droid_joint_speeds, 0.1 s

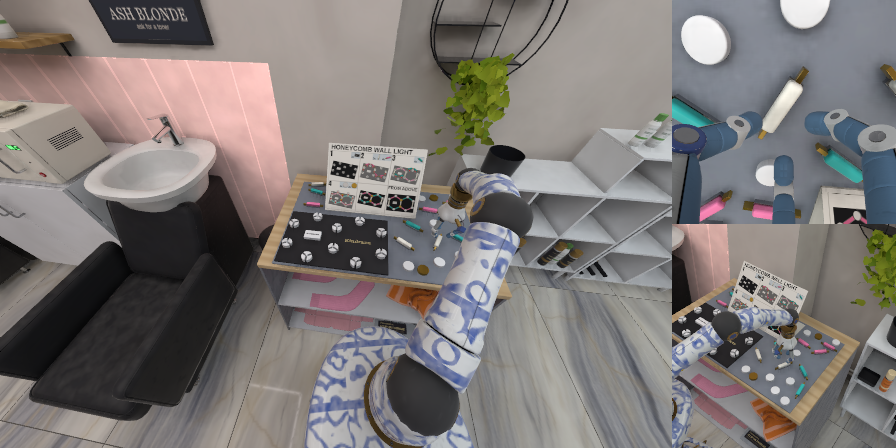R joints 40 56 17 64 -16 62 -78, 570 -313 76, 0 0 -100, 58 82 0, 41, tips 0 -29 147, 24 14 146, -24 14 146. Torso joints 505. Base. Head -4 47. Camera 20 145 749, 68 -5 -73, -7 -100 0

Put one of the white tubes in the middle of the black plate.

[-0.01, 0.12, -0.05, 0.07, -0.01, -0.18, 0.09, 0.71, 0.000, 0.000, 0.000, 0.000, 0.000, 0.000, 0.000, 0.000, 0.000, 0.000, 0.000, 0.000, 0.00, 0.00, 0.00]
